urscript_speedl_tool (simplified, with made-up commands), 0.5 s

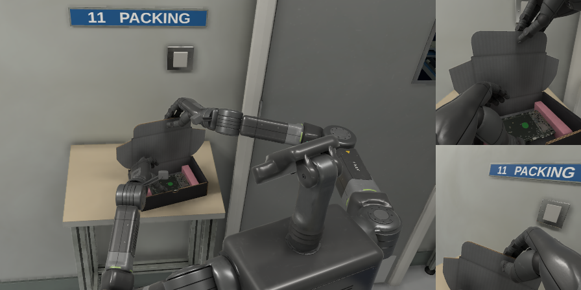R -72 928 1249, -63 75 17, -38 -49 78, 0, tips 16 39 124, 21 53 126, 4 50 124, -12 47 122, -27 48 109. L -94 1085 1170, 46 72 51, 41 34 -85, 80, tips 15 1 124, 21 -94 125, 4 -94 125, -12 -94 122, -27 -93 108. Base. Camera 2008, 5 63 78, 100 -8 0

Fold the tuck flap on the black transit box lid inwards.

right: speedl(in_tool([0.000, -0.044, 0.000, -0.61, 0.00, -0.34]), a=5)
right: rq_move(255)
right: set_thumb([0.000, 0.000, 0.000])
right: set_index([0.000, -0.002, -0.001])
right: set_middle([0.000, 0.000, 0.000])
right: set_ring([0.001, 0.003, -0.001])
right: set_little([0.000, 0.000, 0.000])
left: speedl(in_tool([0.001, 0.000, 0.000, 0.00, 0.00, 0.00]), a=5)
left: rq_move(43)
left: set_thumb([0.000, 0.000, 0.000])
left: set_index([0.000, 0.000, 0.000])
left: set_middle([0.000, 0.000, 0.000])
left: set_ring([0.000, 0.000, 0.000])
left: set_little([0.000, 0.000, 0.000])
set_base([0.000, 0.000, 0.000])
